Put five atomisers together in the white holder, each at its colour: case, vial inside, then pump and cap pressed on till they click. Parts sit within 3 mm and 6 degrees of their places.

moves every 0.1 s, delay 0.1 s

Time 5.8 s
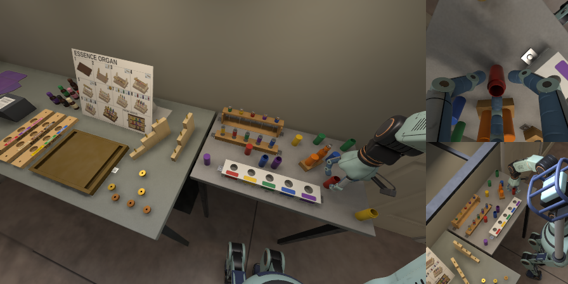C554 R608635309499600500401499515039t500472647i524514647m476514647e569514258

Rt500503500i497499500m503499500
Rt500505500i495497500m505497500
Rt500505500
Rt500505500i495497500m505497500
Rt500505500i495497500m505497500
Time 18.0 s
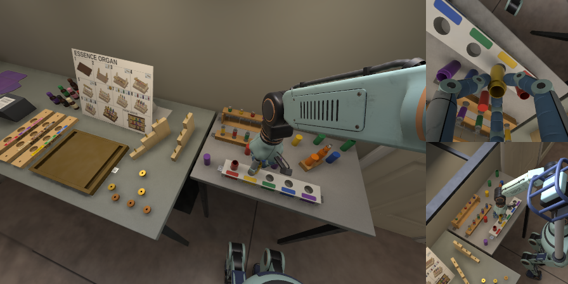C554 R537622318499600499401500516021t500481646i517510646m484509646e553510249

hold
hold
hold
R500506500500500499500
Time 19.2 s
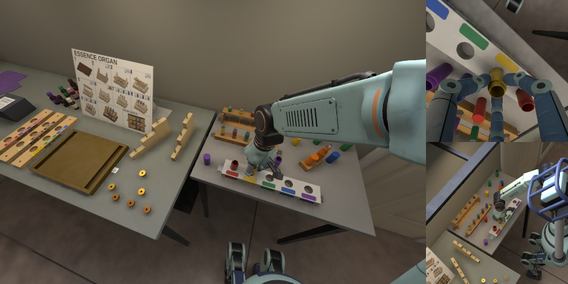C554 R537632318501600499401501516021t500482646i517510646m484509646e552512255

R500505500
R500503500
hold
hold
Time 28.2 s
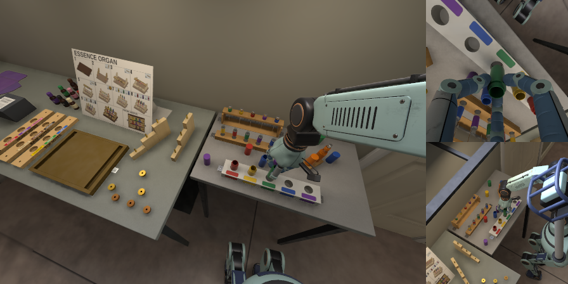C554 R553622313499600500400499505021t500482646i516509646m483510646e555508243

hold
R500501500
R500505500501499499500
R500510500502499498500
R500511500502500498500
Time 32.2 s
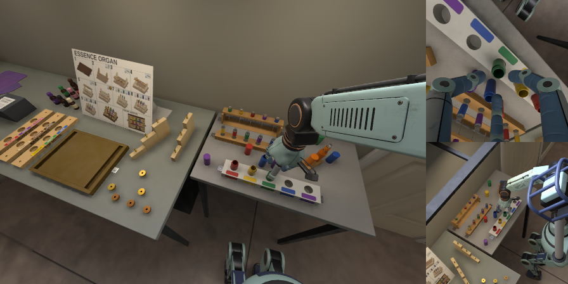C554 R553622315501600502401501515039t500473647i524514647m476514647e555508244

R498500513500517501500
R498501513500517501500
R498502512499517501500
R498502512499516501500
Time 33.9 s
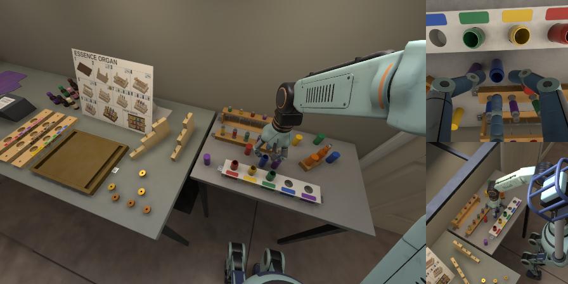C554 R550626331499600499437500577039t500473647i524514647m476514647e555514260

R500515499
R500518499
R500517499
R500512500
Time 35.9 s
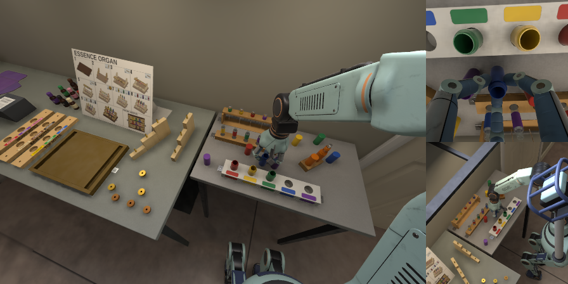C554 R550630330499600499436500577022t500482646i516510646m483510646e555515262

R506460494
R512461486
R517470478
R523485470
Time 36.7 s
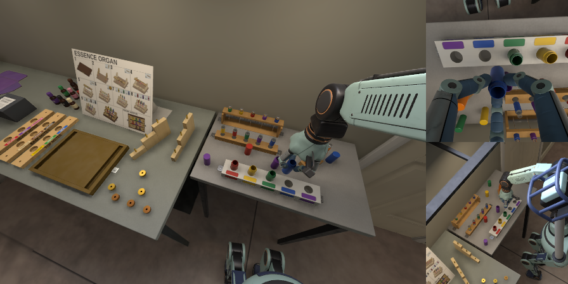C554 R566618311498600500436499577022t500482646i517510646m483510646e556507240

R510516488
R504509494
hold
R500500500
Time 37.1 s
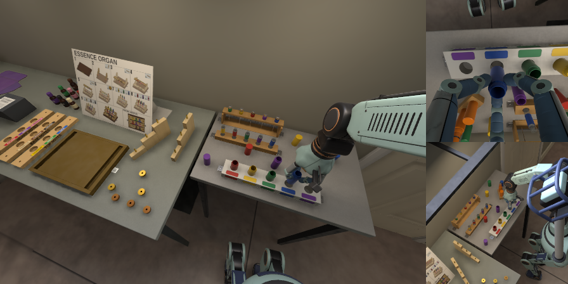C554 R569623307499600500436500577022t500482646i517510646m483510646e556507240

hold
hold
hold
R500506499
R500511498499500500500
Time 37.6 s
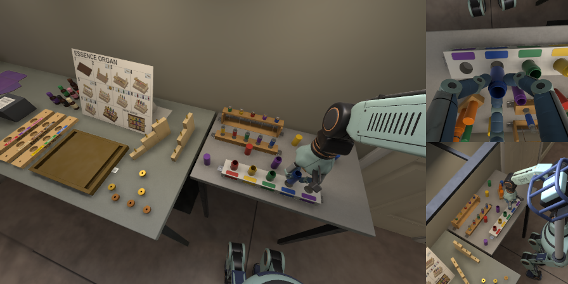C554 R569624307499600500436500577022t500482646i517510646m483510646e556508241

R500511499
R500510500
R500510500
R500512500
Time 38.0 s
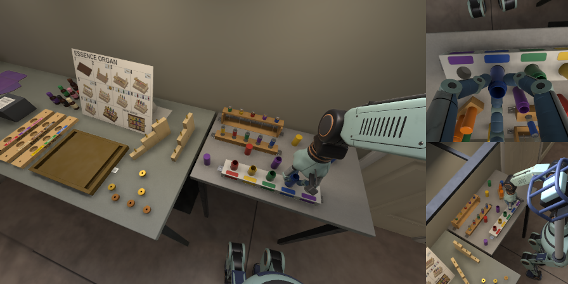C554 R569628307499600499436500577022t500482646i517510646m483510646e557508244

R500512500
R500511500
R500509500
R500505501
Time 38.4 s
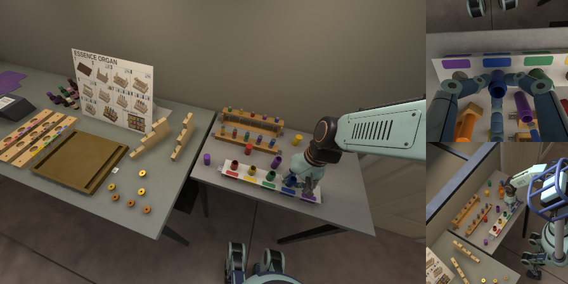C554 R569633307499600499436500577022t500482646i517510646m483510646e557509248

R500502500
hold
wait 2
Rt500505498i493496497m506496498
Rt500499500i499500500m501500500
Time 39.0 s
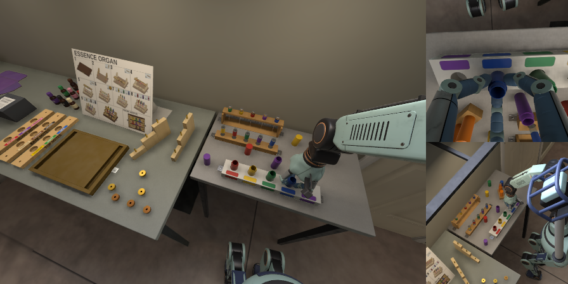C554 R569634307499600499436500577022t500482646i516510646m483510645e557509248

Rt500498500i502501500m498501500
Rt500496500i504502500m497502500
Rt500492500i507503500m494504500
Rt500492500i506503500m493504500
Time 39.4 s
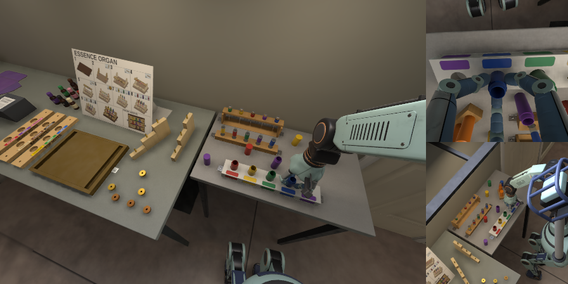C554 R569634307499600499436500577028t500479646i519511646m480511646e557509248

Rt500495500m497502500
hold
R500495500
R500485500
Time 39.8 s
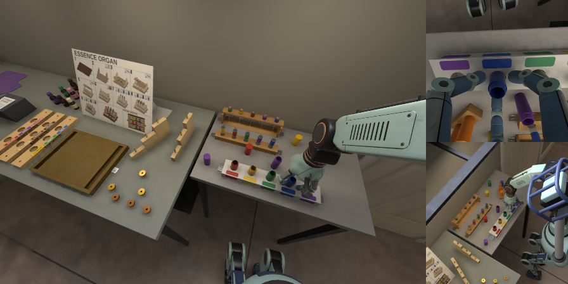C554 R569633307499600499436500577039t500472646i524514646m476514646e557509247

R500479501
R499478503
R496482512501500500500
R492489525
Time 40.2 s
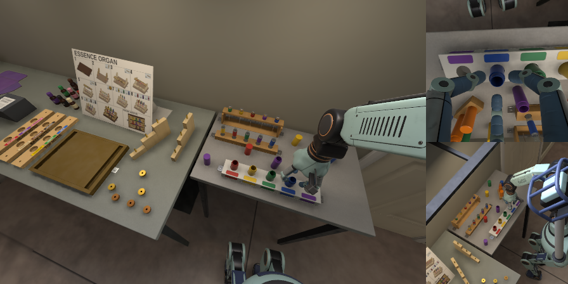C554 R569625308499600499436500577039t500472646i524514646m476514646e556508243

R490496536
R488502541
R489506536
R492508526
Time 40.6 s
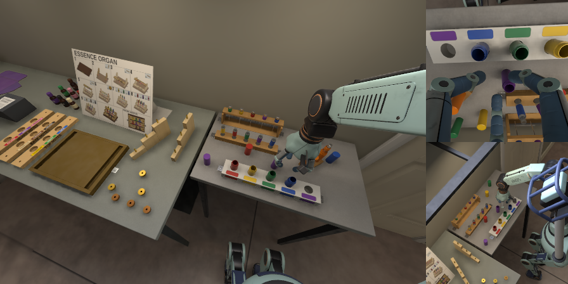C554 R564623323499600499436500577039t500472646i524514646m476514646e557512254

R496507515
hold
R500501500
hold
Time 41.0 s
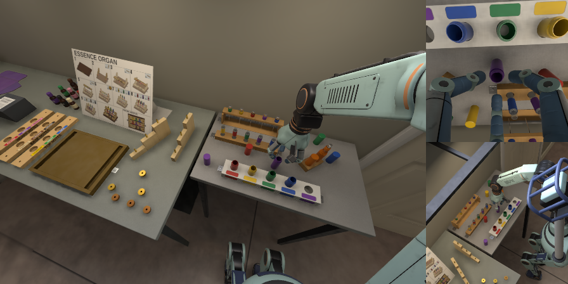C554 R562626329499600499436500577039t500472646i524514646m476514646e557513258

R500500500
R500504500
R500512499
R500517499
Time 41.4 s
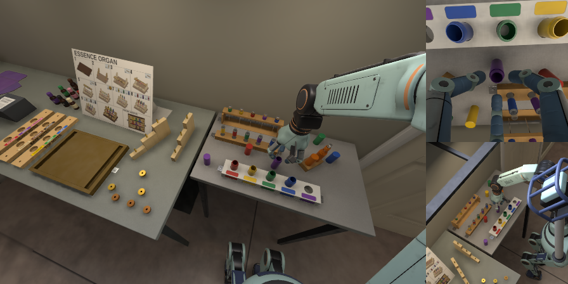C554 R562627329499600500436500577039t500472646i524514646m476514646e557514260

R500518500
R500515500
R500509500
R500505500
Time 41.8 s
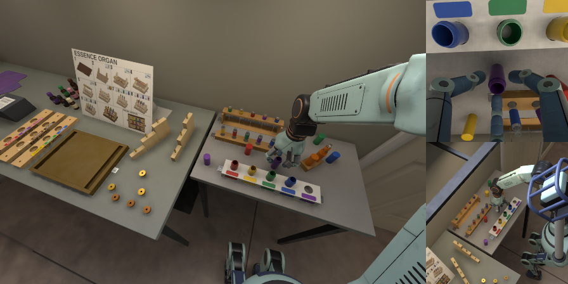C554 R563634329499600500436500577039t500472646i524514646m476514646e558515263

hold
hold
Rt500505500i495497500m504498500
Rt500501500i498499500m501500500
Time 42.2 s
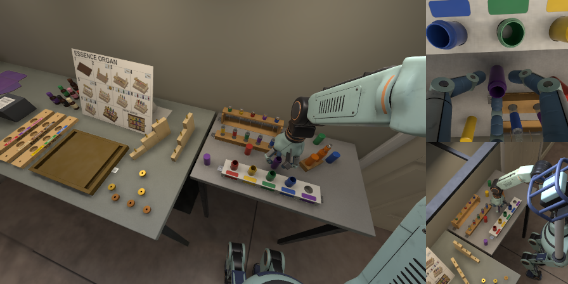C554 R563635329499600500436500577038t500473646i524514646m477513646e558516263

Rt500505498i493496497m506497498
Rt500504500i496498500m503498500
hold
Rm501499501
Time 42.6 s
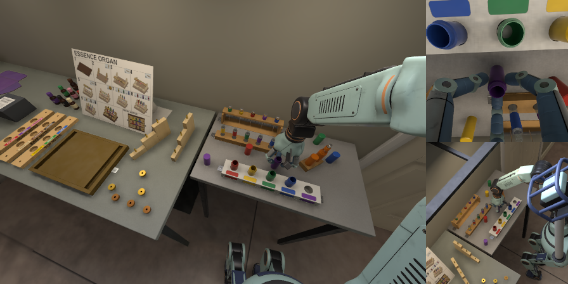C554 R563635329499600500436500577027t500478646i518511646m481511646e558515263

Rt500503501i497498501m502499501
Rm503498500
Rt500501499i498499499m501499499
Rt500505497i493496496m507496497
Rt500510495i487493493m512493494
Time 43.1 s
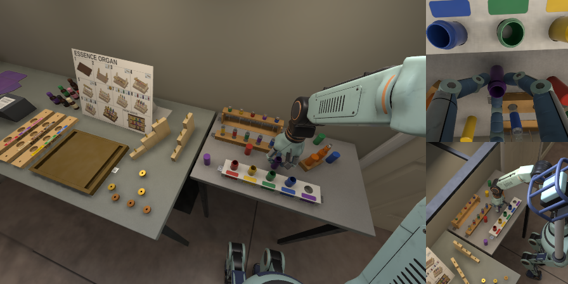C554 R563635329499600500436500577024t500480646i517510646m482510646e558515263

Rt500511495i486492492m514493493
R500498500
R500490499
R501480498
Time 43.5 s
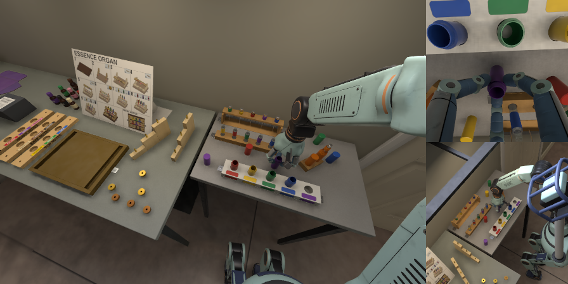C554 R563633328499600500436500577021t500481646i516509646m483510646e558515262

R507470492
R513464485
R521466476
R526474469
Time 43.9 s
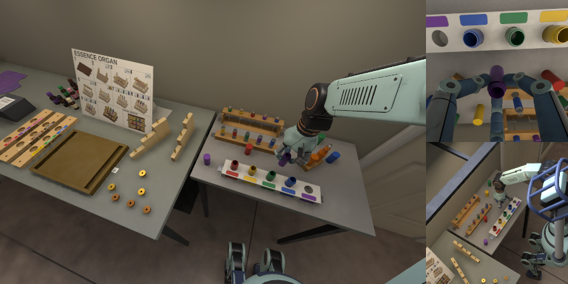C554 R568619322499600500436499577021t500481646i516509646m483510646e557510250

R530483464
R531493463
R529505466
R524514472
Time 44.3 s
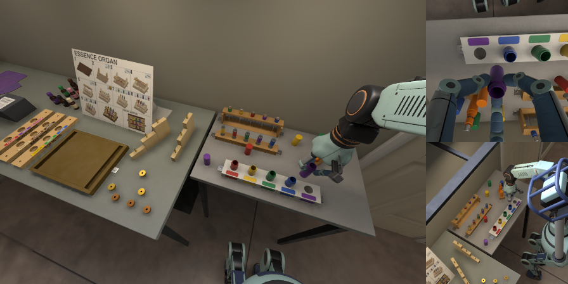C554 R581616308498600500436499577021t500481646i516509646m483510646e555507239

R516518482
R507517492
R502511497
hold
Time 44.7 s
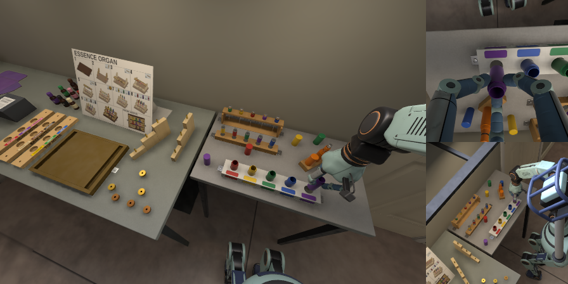C554 R585622302499600500436499577021t500481646i516509646m483510646e556507240

Ri488492494
hold
R500501500
R500505500
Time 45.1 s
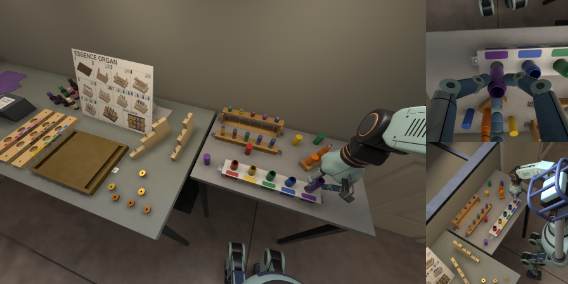C554 R585623302499600500436499577022t500481646i516509646m483510645e556507240

R500510500500500499500
R500511500
R499510500
R500510500
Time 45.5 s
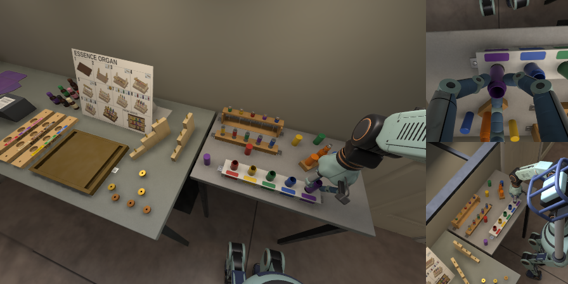C554 R585627302500600500436500577022t500481646i516509646m483510645e557508242

R500512500
R500513500
R500511500
R500508500
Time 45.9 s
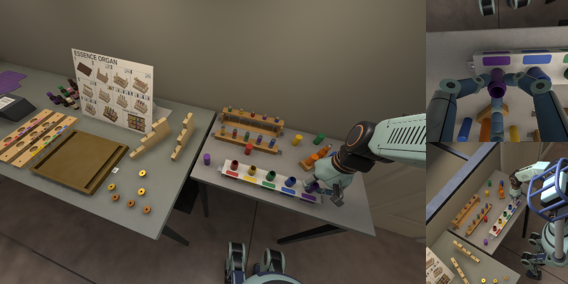C554 R585632302500600500436500577022t500481646i516509646m483510645e559509246

R500505500
hold
hold
R500500500
hold
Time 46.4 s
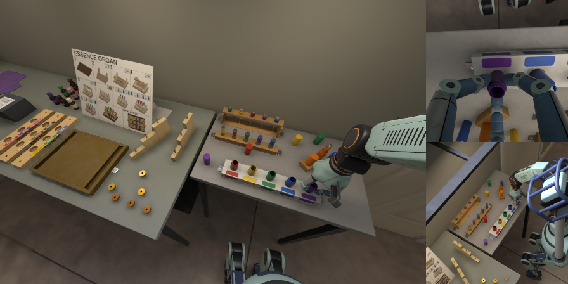C554 R585634302500600500436500577021t500481646i516509646m483510645e559509247

Rt500507497i490494495m509494495
Rt500502499i497498499m503498499
Rt500499500i501501500m499501500
Rt500497500i503502500m498502500
Rt500495500i504503500m496503500
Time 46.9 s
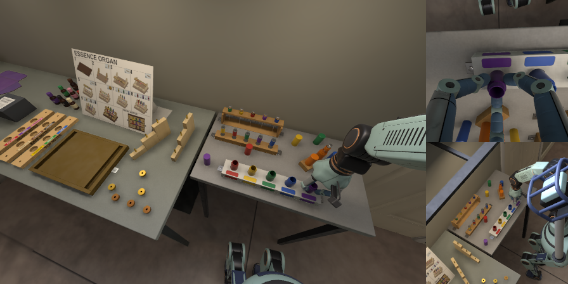C554 R585634302500600500436500577025t500479646i518510646m481511646e559509247

Rt500493500i507504500m494504500
Rm495503501
Rt500497501
R500498500
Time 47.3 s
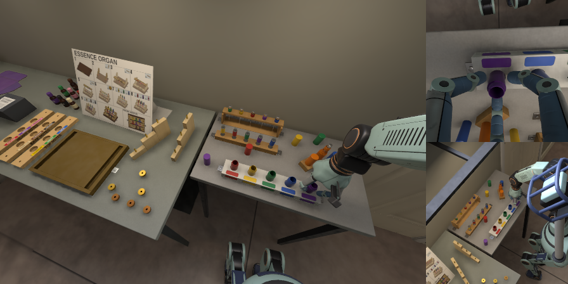C554 R585634302500600500436500577039t500473646i524514646m476514646e559509247

R500490500
R499480500
R497477502
R494479507
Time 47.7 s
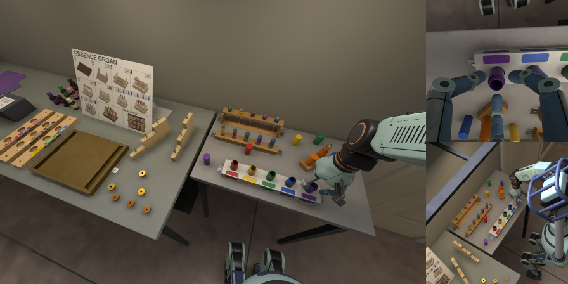C554 R585626303500600500437500577039t500473647i524514646m476514647e557508242

R484484516500499501500
R473486527t500504500i496498500m504497500
R466489534500498500500
R463492537500498500500
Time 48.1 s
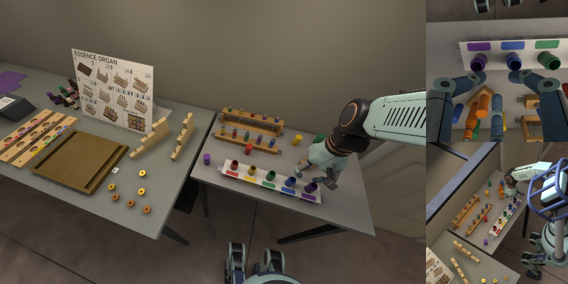C554 R574620313500600500435500576034t500475647i522513646m478512647e557508244

R461494538500498501500t500503499m503499499
R460496539500498501500t500507498i493496498m507496497
R461497538500498501500t500501500i499499500m501500500
R460498539501498501500t500499501m499501501
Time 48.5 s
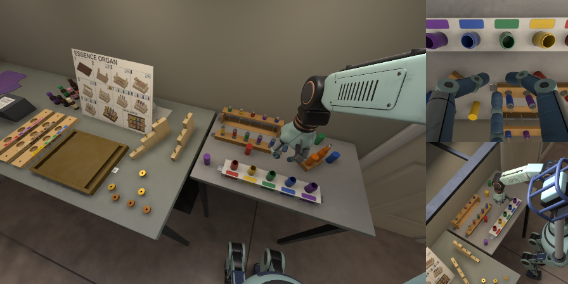C554 R557618329500600499433501574023t500481646i518510645m483510645e556512255

R461499538501498501500
R461499538501498501500m498501501
R462500538500498500500t500499500
R461502539500498500500
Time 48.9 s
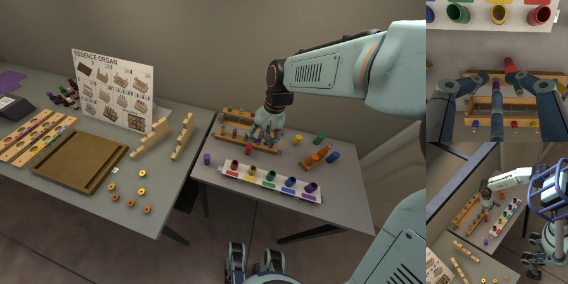C554 R540617345500600499431501572029t500478647i519511646m480511647e551518268

R463503537501498501500
R466504534501498501500
R473506526
R483507516
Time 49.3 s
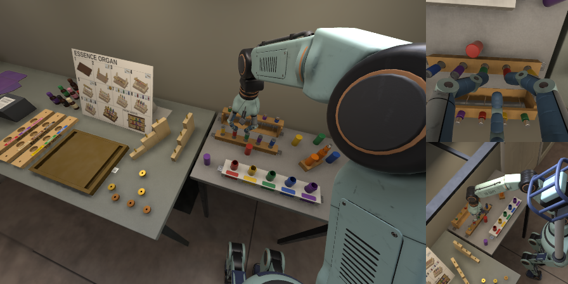C554 R525619359500600499429501570029t500477647i519511646m480511647e545527281

R492504508
hold
R500500500
hold
R500502500
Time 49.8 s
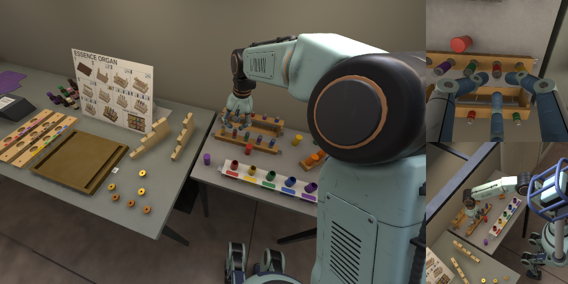C554 R523620361500600499429500570029t500477647i519511646m480511647e544529283

R501508500
R501515500
R500518500
R500517500
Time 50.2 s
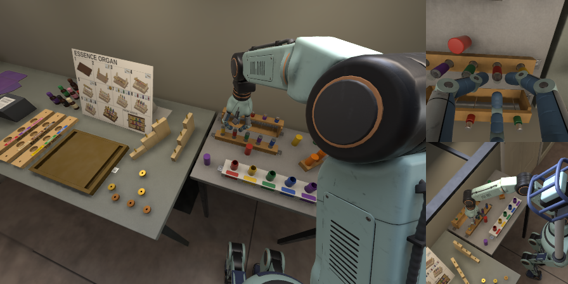C554 R523625361499600499429500570029t500477647i519511646m480511647e544530284

R500512500
R500507500
R500503500
hold
